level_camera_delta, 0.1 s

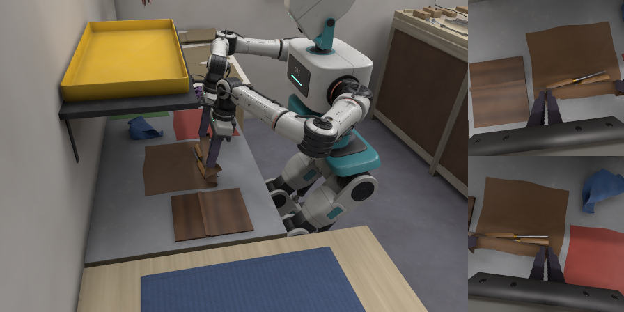R -106 684 1159, -22 97 -5, -21 0 98, 8. L -66 684 970, -23 97 -5, -21 0 98, 7. Base. Camera 756, 1 56 83, 100 -1 0

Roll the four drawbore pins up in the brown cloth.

R516495503500500501498 L516496504500500501499 B500500500
